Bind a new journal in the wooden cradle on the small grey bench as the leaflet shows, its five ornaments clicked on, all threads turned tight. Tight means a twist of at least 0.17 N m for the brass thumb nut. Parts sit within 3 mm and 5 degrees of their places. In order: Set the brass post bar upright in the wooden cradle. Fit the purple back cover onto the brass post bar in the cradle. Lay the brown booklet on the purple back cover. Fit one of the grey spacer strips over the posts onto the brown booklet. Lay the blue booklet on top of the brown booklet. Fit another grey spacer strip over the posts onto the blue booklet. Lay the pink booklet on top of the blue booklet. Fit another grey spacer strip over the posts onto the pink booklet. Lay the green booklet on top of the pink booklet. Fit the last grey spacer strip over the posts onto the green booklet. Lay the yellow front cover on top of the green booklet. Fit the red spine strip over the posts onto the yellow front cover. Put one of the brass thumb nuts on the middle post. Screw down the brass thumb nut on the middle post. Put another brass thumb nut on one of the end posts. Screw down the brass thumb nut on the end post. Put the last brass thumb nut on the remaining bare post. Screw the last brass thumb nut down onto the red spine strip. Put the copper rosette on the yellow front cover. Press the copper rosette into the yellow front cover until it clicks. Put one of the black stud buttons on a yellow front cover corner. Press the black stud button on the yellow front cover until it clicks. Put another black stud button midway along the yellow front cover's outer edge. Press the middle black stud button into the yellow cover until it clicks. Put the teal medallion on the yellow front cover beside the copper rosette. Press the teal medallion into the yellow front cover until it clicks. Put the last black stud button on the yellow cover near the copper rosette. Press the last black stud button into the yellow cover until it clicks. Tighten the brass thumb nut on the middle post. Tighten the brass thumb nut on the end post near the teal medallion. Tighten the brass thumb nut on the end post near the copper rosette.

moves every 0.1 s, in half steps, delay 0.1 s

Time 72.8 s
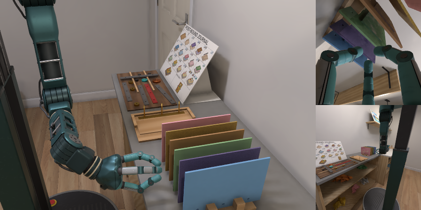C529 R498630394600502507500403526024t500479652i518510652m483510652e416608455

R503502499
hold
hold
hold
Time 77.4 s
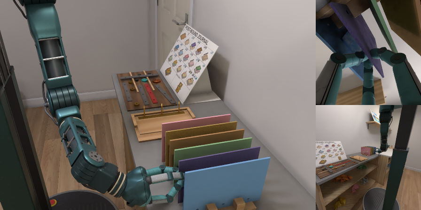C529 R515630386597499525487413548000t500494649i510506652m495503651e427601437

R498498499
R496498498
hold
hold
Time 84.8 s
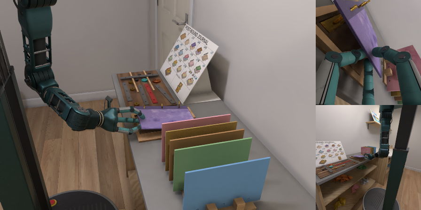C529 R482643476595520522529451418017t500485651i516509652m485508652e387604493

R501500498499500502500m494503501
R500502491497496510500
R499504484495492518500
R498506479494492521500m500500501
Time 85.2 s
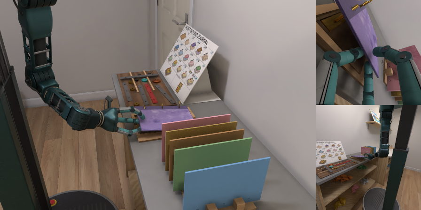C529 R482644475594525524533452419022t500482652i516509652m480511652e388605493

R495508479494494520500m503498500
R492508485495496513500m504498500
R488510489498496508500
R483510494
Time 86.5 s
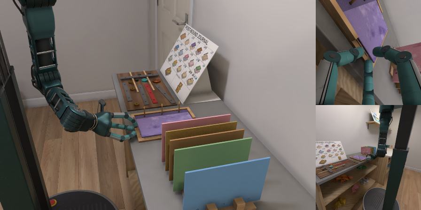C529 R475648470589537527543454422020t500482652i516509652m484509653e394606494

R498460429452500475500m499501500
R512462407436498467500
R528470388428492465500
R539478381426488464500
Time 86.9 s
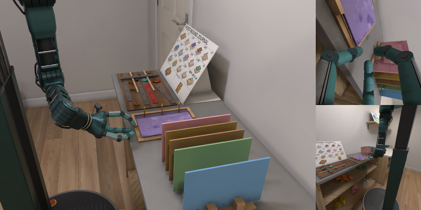C529 R475640456594529517533426441024t500479652i518510652m482510652e398606496

R545482377426484464500
R544482379427484467500
R546478380426486469500
R546476380426486469500
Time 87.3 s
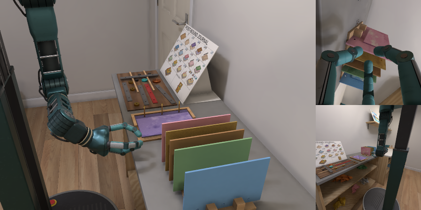C529 R483635431598512516514401491024t500479652i518510652m482510652e405609482

R550476380426486469500
R549478388431488472500
R532486429455494482500
R512496472
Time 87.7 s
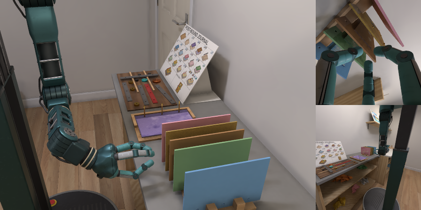C529 R493630407597501524491410542024t500479652i518510652m482510652e412609462

hold
hold
R500500504500500500500
hold
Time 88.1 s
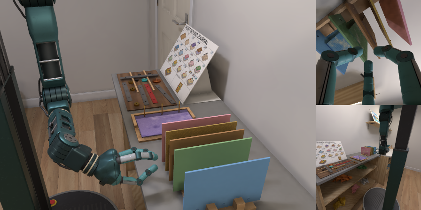C529 R494630404597500524488413548024t500479652i518510652m482510652e413609460

R513500502
R531500509
R545500514
R548502516
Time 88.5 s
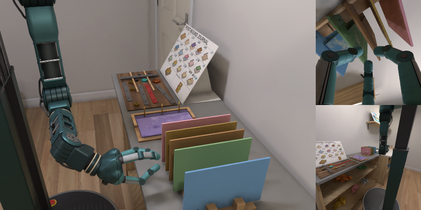C529 R497630404597500524488413549024t500479652i518510652m482510652e414609460

R545502512
R544500511500498500500
R532500507
R516500504
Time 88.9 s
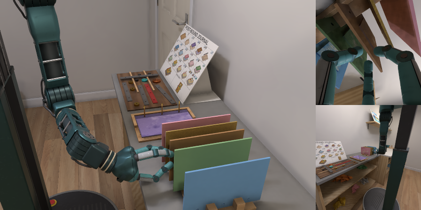C529 R507630407597500525487413548024t500479652i518510652m482510652e416609459

R504500502
R500498500
hold
Rt500505500i496498500m504497500
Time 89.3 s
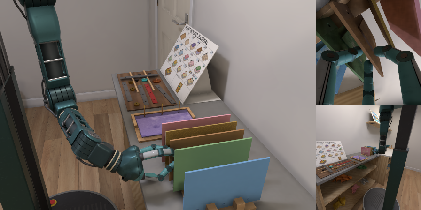C529 R509630408597500525487413548024t500479652i518510652m482510652e417608458

hold
Rm505497500
Rt500505500i496498500m505497500
Ri496498500m505497500
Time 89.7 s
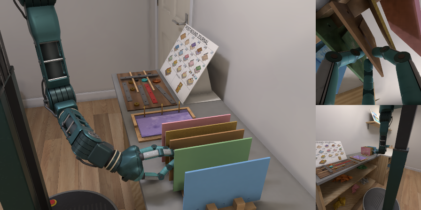C529 R509630408597500525487413548015t500484652i514508652m487508653e417608458

Rt500505500i496498500m505497500
Rt500505500i496498500m505497500
Rt500505500i500500499m501500499
Rt500505500i500500499m500500499
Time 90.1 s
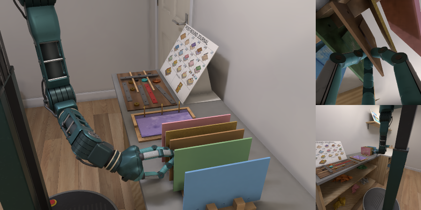C529 R509630408597500525487413548006t500490653i512507653m491505653e417608458

Ri498499499m502499499
Rt500511494i483490491m516491491
Rt500521485i470483478m529483478
Rt500528477i462478466m536479465
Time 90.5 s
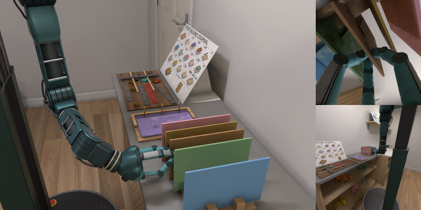C529 R509630408597500525487413548002t500493652i511507653m494504652e417608458

Rt500527479m534480467
Ri464479467
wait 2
R500454500501500498500
R500410500503500495500
R500386500501500494500
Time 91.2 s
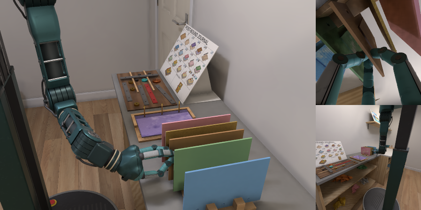C529 R509627408597499525487413548000t500494651i511506652m495503651e417608458

R500386500502500492500
R500384500502500492500
R501388503505500491500
R495402513511498492500
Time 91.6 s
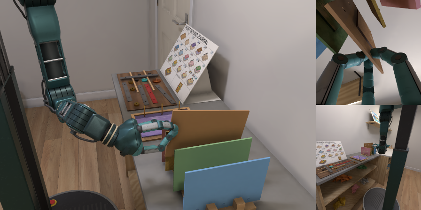C529 R509603408597495525483413547000t500494651i511506652m495503651e418608457

R487422529522498493500
R474458559541496499500
R465494586559494503500
R458530604570492509500
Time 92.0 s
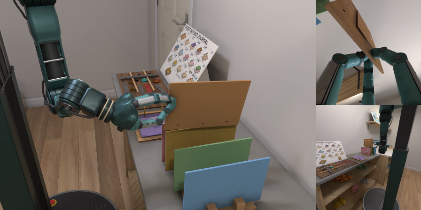C529 R506587414596488524481408533000t500494651i511506652m495503651e418608456

R458552609571494511500
R460568608570496513500
R465576603567496514500
R466580602564496515500
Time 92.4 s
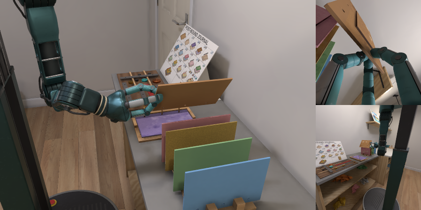C529 R498596435597485520488402484000t500494651i511506652m495503651e408610474

R465580599563496517500
R463578598562496519500
R462578600564496519500
R464576596562496520500
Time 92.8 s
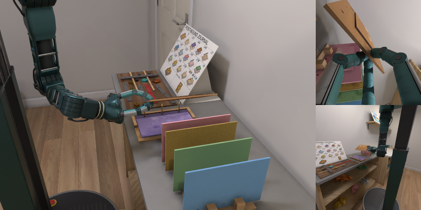C529 R491613456598489515500419441000t500494651i511506652m495503651e396607490

R465572590558498518500
R472562569545498514500
R480550548530498511500
R490528524515498506500
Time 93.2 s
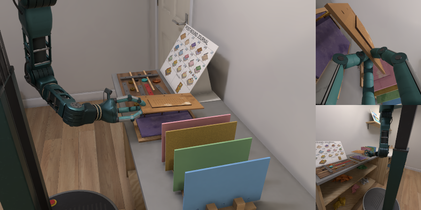C529 R484628474599496513510449414000t500494651i511506652m495503651e385603498

hold
hold
hold
hold
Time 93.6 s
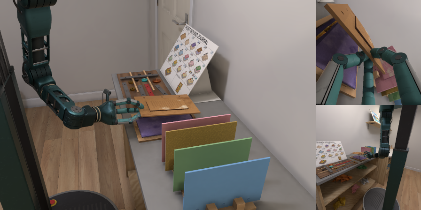C529 R482632477599498514512456411000t500494651i511506652m495503651e384602498

hold
hold
R502498501
R502498501501500498500
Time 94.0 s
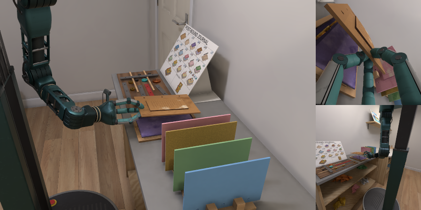C529 R482632477599498514512455411000t500494651i511506652m495503651e384602498

hold
hold
R497504496500500500500
R495508493497502501500
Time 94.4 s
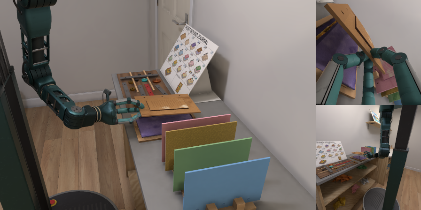C529 R483631477599498514512456411000t500494651i511506652m495503651e384602497

R496512494
R499514497
R501512498
R500510500
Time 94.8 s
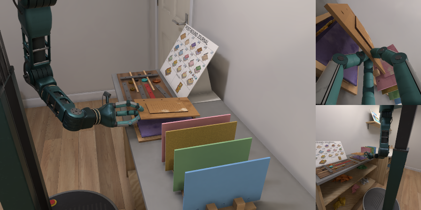C529 R482634476599498513511454412000t500494651i511506652m495503651e385602498

R500512500
R500512500
R500512500500500500500
R500514500
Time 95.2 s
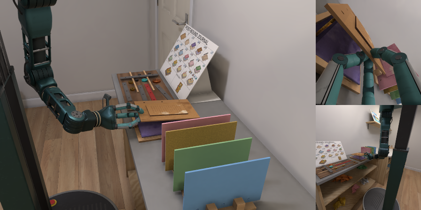C529 R482637476599498513511454412000t500494651i511506652m495503651e386603497

R500516500
R500516500
hold
hold
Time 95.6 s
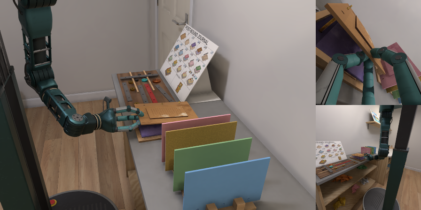C529 R482640476599498513511454412000t500494651i511506652m495503651e386603496

R500500500
hold
R500500500499500502500
R500504500496498512500
R500510500494496521500
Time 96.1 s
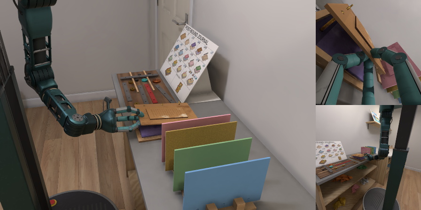C529 R482640476599500513512454412000t500494651i511506652m495503651e386603496

R498512499491494527500
R498512499489494526500
R498508499491496518500
hold
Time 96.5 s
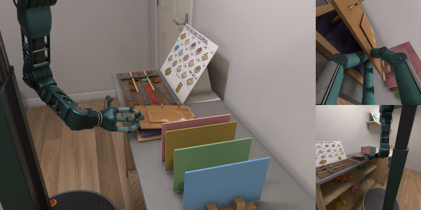C529 R482643476597519517524451416000t500494651i511506652m495503651e385603495

R500500500499500502500
Ri464479468
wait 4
R500502500
hold
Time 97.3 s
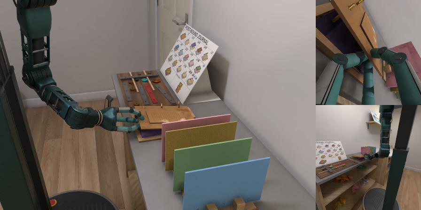C529 R482643476597520516524451416000t500494651i511506652m495503651e385603495

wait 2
Rt500514491i479488486m519489486
Rt500499500i499500500m501500500
Ri501500500m499500500
Rt500499500i501500500m499501500
Rt500499499i500500499m499501499
Rt500498499i501501499m498501499
Rt500493500i505503499m492505500
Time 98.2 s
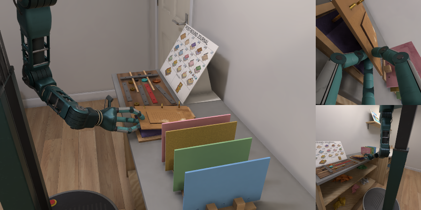C529 R482644476596520517525451416006t500491651i514508653m492505652e385603495

Rt500492501i506503499m491505500
Ri504502500m491505501
Ri500500501m493504501
R500502496499496506500t500498501i498499501
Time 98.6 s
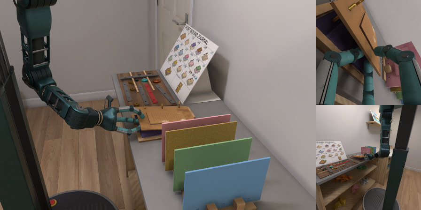C529 R482644476596520517525451416022t500483652i518511652m483510652e385603495

R502504487497488514500t500501500i499500500m499501500
R502504479494484520500t500506498i494497497m508495497
R500506478494484521500t500511495i488493493m515491493
R496508482496488516500t500511494i487492492m516491492
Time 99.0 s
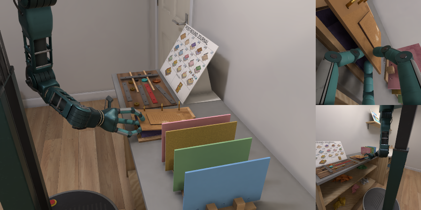C529 R482645473592531523536452420016t500485651i515508651m484509651e389605492

R490508488499494511500t500494502i503502503m497502503
R485510490t500490504i506503504m492504505
R480508490499498502500t500489504i505503504m491505505
R477508493t500496502m494504503
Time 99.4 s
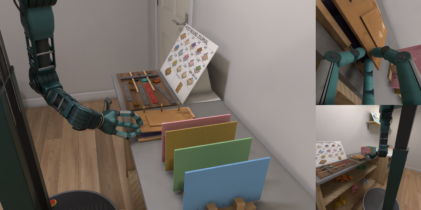C529 R479647471589537527543454422018t500482652i515509652m485509652e392606490

R475504492t500501500i501500500
R478502495i499499499m499500500
Rm502499499
Rm503498499
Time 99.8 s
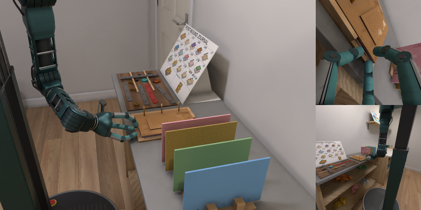C529 R475648470589537528543454423022t500481653i516509653m482511654e394606493

R500500500
hold
R501488498503504504500t500495500i504503500m496502499
R503466499507508508500t500489500i509505500m491505500
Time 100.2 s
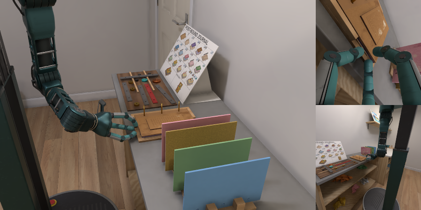C529 R475647470589537528543454423020t500481653i516509652m484509653e394606493

R514442507513516518500t500489500i510506500m490506500
R535424520518522530500m493504500
R544418545520520540500
R540426570518512543500
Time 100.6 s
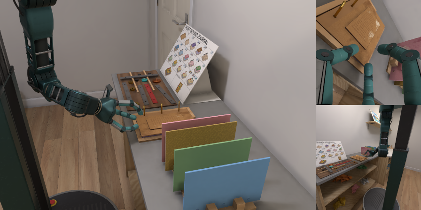C529 R479635472585549521540469414042t500470653i526515652m475515653e391606492

R522446592511502544500
R505468608502492539500
R489488618492486537500
R476502621489484535500
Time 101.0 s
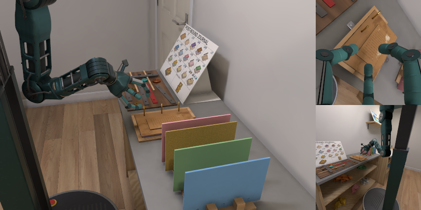C529 R482626492566571524547485413044t500470653i526515652m474515653e392608477

R468512620487486534500
R463518616487490534500
R460520614488494537500
R460524614488498541500
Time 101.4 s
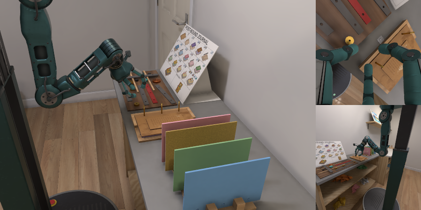C529 R475628517545587521557490418044t500470653i526515652m474515653e403610470

R460528617485498542500
R463532616483494543500
R464536614479488541500
R467540613475482539500
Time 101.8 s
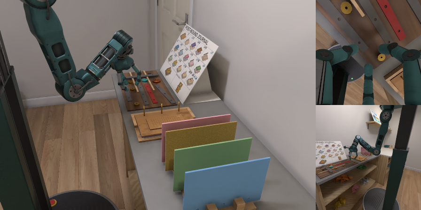C529 R466634540518598511561498420044t500470653i526515652m474515653e419609481

R475534588480482530500
R489518544489490517500
R497506510
hold
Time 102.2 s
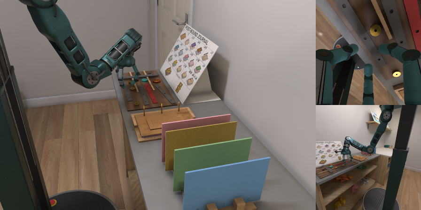C529 R461640555500600499568499427044t500470653i526515652m474515653e431604496

R502500496
hold
hold
R504502502
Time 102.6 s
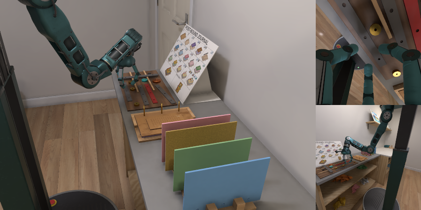C529 R461639554500600500568500427044t500470653i526515652m474515653e431604496

hold
R503500499
hold
hold
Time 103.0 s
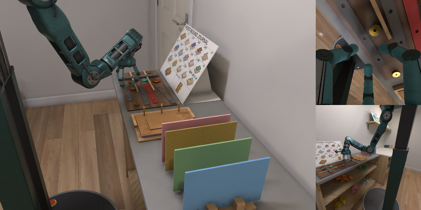C529 R461640555500600500568500427044t500470653i526515652m474515653e431604496

R498518499500498500500
R496536500
R496542500501498498500
R497538501
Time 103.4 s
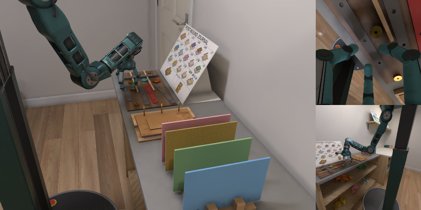C529 R461644555500600500569500427044t500470653i526515652m474515653e430604495

R500530500
R500522500
R500512500
hold
